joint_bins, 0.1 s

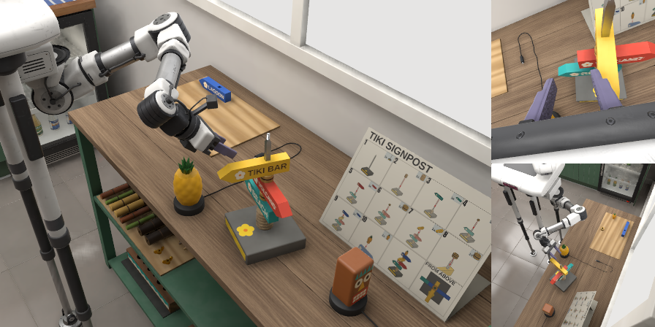R joints 21 113 86 109 108 109 -116, 487 -471 289, 72 -11 -69, -15 -99 0, 50. Torso joints 671. Base. Camera -100 -1319 1035, 48 63 -61, 80 -60 1

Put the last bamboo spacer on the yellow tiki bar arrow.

118 131 126 135 119 132 117 127 128 128 128 128
